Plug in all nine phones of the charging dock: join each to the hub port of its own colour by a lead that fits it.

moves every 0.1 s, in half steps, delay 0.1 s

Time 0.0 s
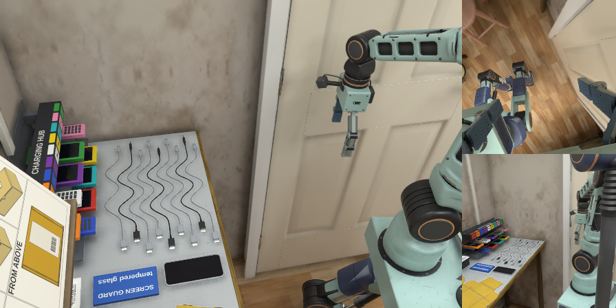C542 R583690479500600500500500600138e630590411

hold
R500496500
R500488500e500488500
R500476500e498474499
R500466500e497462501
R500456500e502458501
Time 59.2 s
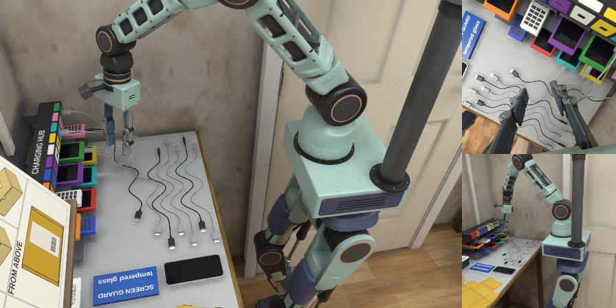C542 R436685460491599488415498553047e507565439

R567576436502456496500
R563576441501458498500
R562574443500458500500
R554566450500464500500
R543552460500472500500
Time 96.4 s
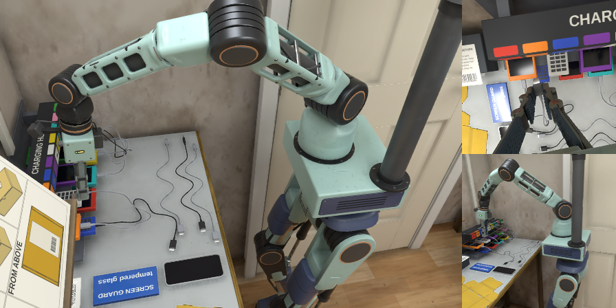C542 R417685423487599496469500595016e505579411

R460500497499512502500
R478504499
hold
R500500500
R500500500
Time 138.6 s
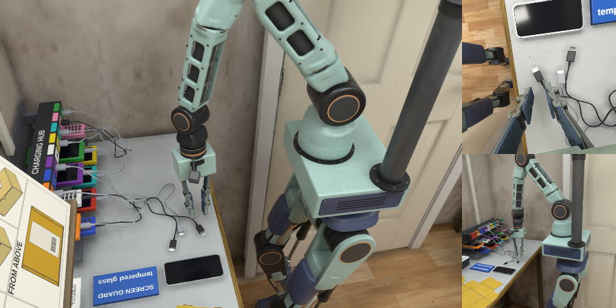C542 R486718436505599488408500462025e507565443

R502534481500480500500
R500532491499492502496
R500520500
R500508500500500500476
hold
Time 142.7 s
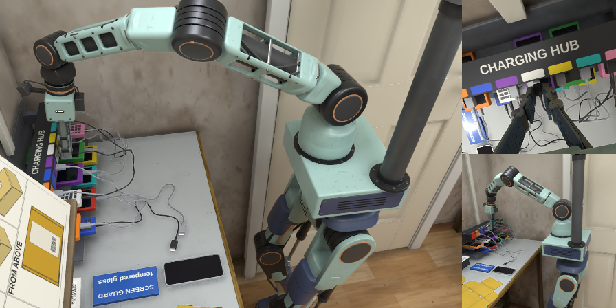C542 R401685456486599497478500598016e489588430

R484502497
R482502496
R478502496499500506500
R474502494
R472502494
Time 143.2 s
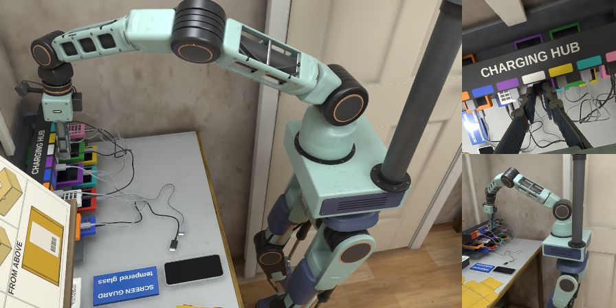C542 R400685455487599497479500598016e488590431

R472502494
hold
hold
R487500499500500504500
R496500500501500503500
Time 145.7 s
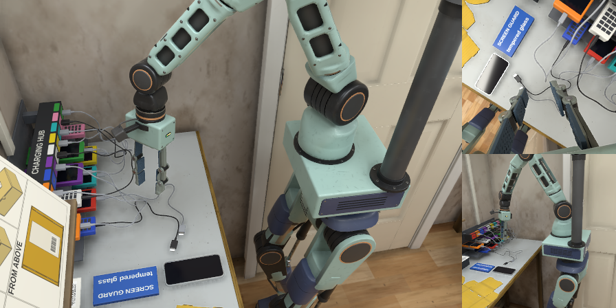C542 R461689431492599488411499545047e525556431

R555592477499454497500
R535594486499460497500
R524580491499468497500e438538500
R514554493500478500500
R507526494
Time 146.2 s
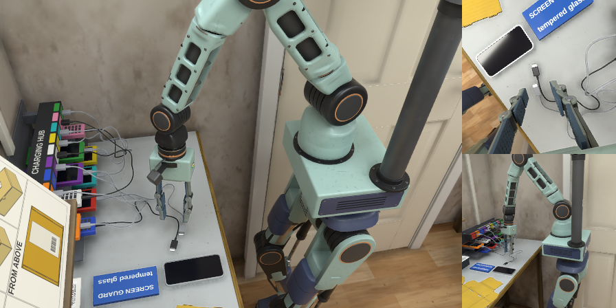C542 R472711426499599487400500509047e513563431

hold
R500498500500500500500
hold
R498502499500500500477
R498516490500502500500
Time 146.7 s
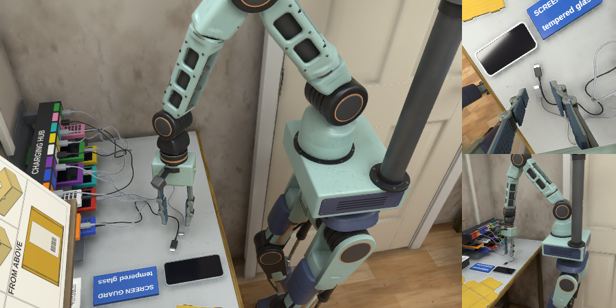C542 R473713426499599487400500507047e511564431

R496530480500506500500
R492544470500508500500
R493550468500508500500
R495546478
R498536490500502500497
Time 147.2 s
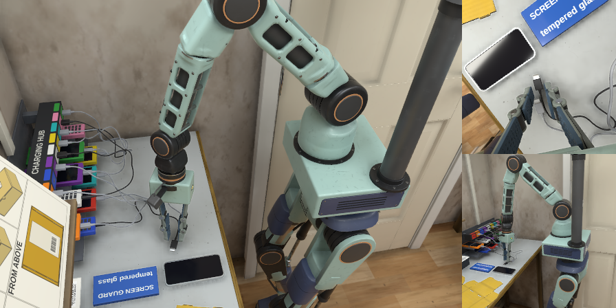C542 R472723419498599487401500512024e504571429

R501520498
R500506500499502502477
hold
hold
hold
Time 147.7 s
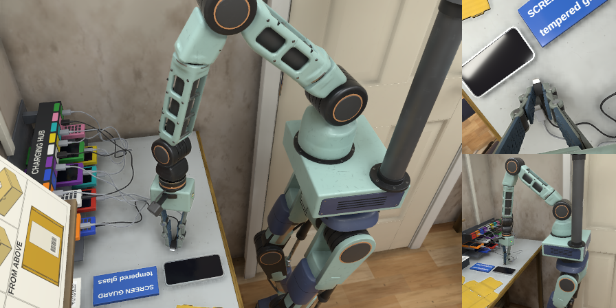C542 R472727419498599487401499513017e500574430

hold
hold
R500478500
R497452501498504499500
R492420503500518500500
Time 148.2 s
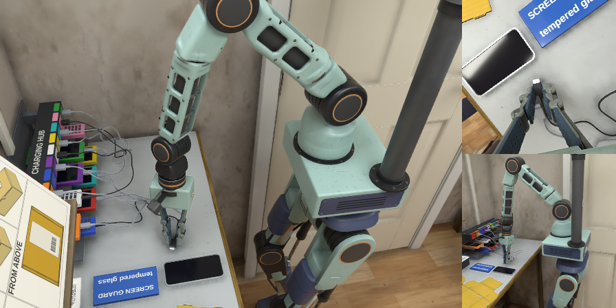C542 R471723419498599487401499513016e501573430

R487402505501532498500e584444466
R480386504501540498500e596444470
R473384505500546500500e590452482
R455396512500550500500
R430412518501552498500
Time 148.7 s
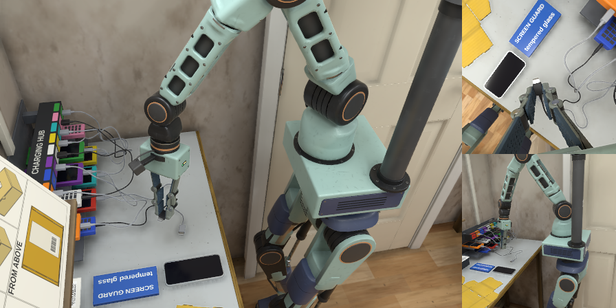C542 R466696420493599487411500546016e523559425

R405440524501550498500
R389462530502550501500
R384474532502548501500
R382476531499546502500e439550474
R384484532499546502500
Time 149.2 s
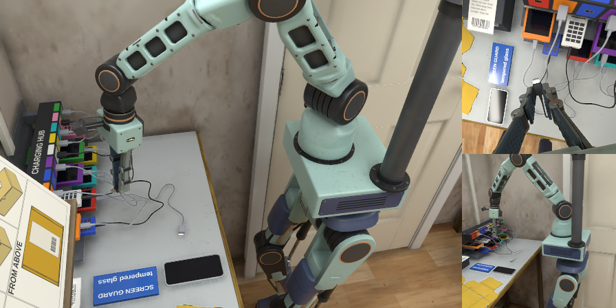C542 R439682427490599492440500580016e519563420

R384492532501546503500
R392504527501544503500
R408514523499538502500
R432520513499526502500
R458522500500512504500
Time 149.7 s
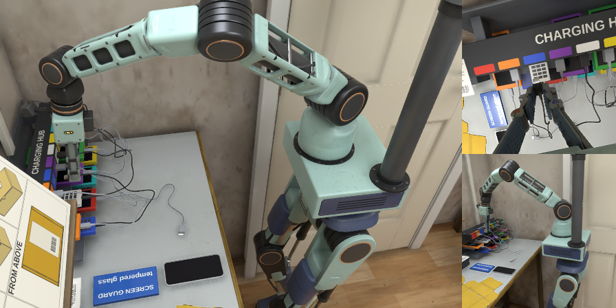C542 R411682434488599497475500597016e501580417

R480514495
R495504497499500502500
hold
hold
hold
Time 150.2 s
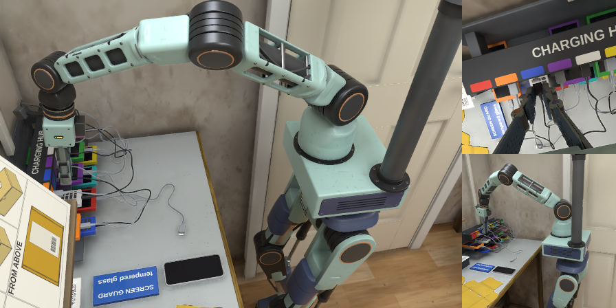C542 R407685433486599497478500598016e497585417

hold
R498500499
R496502500
R492502498
R490500498
R488500497
R486500498501500503500
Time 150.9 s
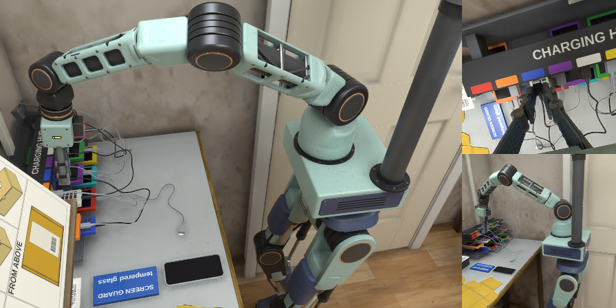C542 R406685433486599497478500598016e496586417

R482502496
R480502495500500504500
R476502495
R474502494497500505500
hold
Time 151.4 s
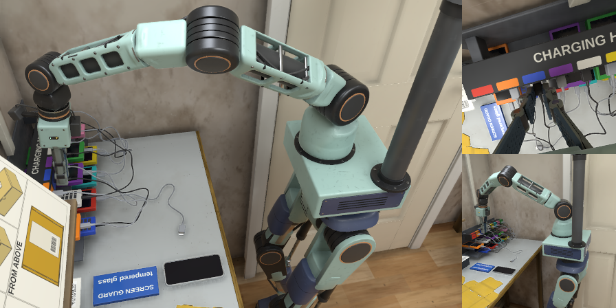C542 R405685433487599498478499598016e494587418

hold
R490502498500500504500
R496502498501500503500
R502500501e504498491
R504500500500498500510
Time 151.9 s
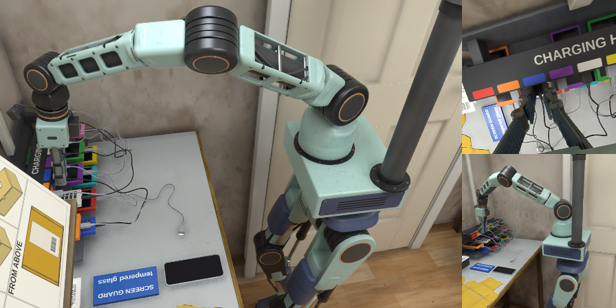C542 R404685433486599497479500598016e495587418

R504500500500498500509
R502500501500500500500
hold
R502498501
R509480500500498500500
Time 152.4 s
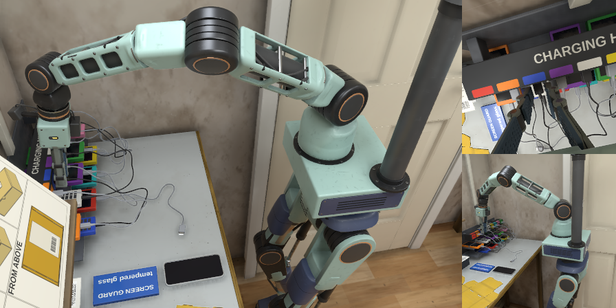C542 R405685433486599497478500598025e495587417

R523464502500492500522
R560472504500474500500
R596492507500458500500
R618504506500448500500
R623510506501446498500e569430523
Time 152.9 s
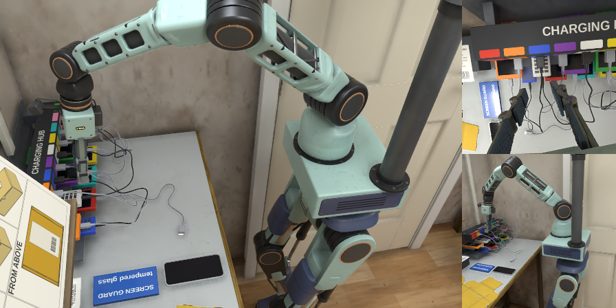C542 R421680434487599494457500590047e504575419

R623518506501446498500e561442526
R623526506501446498500
R622532508501444498500
R616538507501444498500
R603558506501444498500
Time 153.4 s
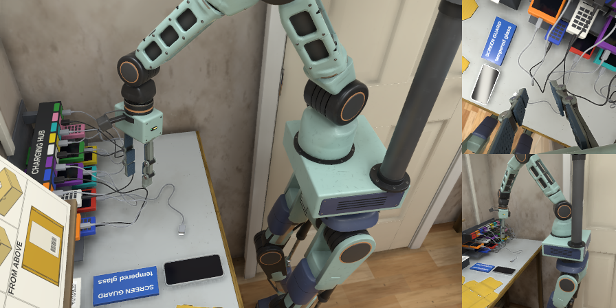C542 R454686436491599489418499557047e521559428

R591578505501444498500
R573590503501446498500e457520517
R560592504501450498500e443530518
R545576503501460498500e447530519
R530550503499474497500
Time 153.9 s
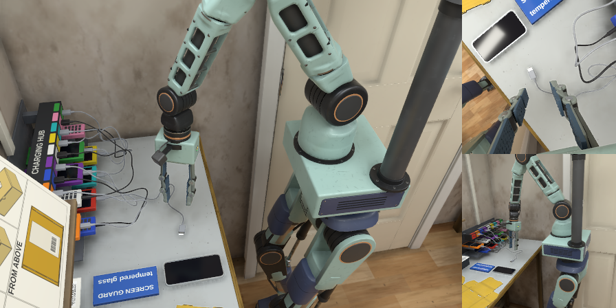C542 R475708438498599487401499512047e516560435

R515524500498486499500
hold
hold
hold
R496514489500500500477
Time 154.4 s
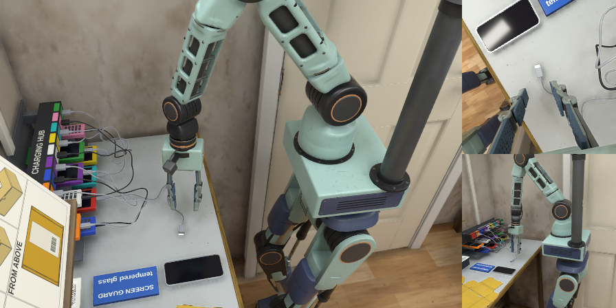C542 R477713438500599486400500503047e510563438

R492532479
R491546472
R493552468
R495546478
R495536491500500500497
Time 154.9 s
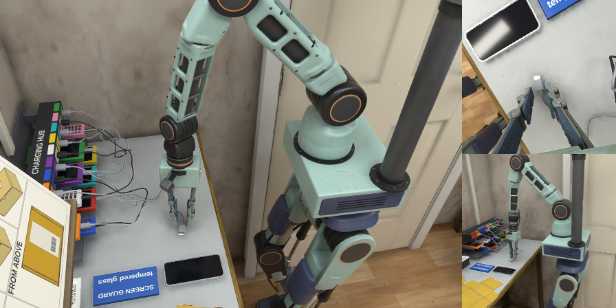C542 R476723432500599486400500503024e503569438

R501520498
R500508500500500500479
hold
hold
hold
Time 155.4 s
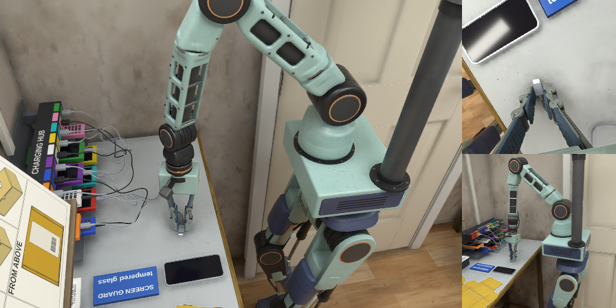C542 R475727431500599487400500502017e499573438

hold
hold
R503480499500502500500
R498454499500506500500
R486426496500518500500e562454456
